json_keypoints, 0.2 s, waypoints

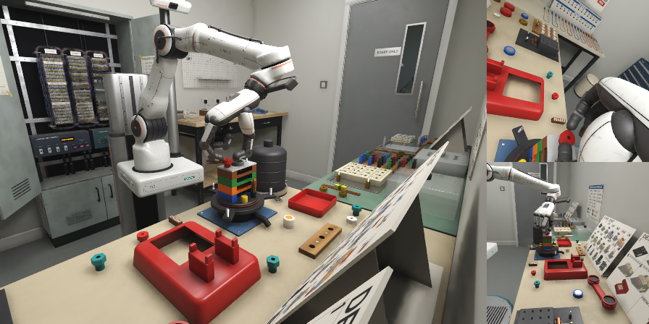R 601 13 171, -1 -4 -100, -30 -95 4, 11, tips 25 43 154, 25 89 156, 9 61 105, -14 57 93, -30 55 85. Base. Camera 1123 -361 361, -74 61 -29, 63 77 1
{"arm": {"points": [602.4, 18.0, 290.5, 605.9, 28.1, 169.9, 596.7, -1.7, 171.2], "thumb": [24.6, 42.8, 154.5], "index": [25.1, 89.2, 156.3], "middle": [9.1, 61.4, 104.7], "ring": [-13.6, 57.2, 93.3], "little": [-29.9, 55.1, 84.9]}, "base": [0.0, 0.0, 0.000]}

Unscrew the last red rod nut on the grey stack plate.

{"arm": {"points": [601.4, 17.3, 289.2, 603.4, 26.0, 168.8, 595.1, 0.2, 169.8], "thumb": [24.5, 45.5, 154.5], "index": [25.0, 87.5, 156.3], "middle": [9.0, 61.6, 104.6], "ring": [-13.7, 57.0, 92.9], "little": [-29.5, 55.0, 84.8]}}
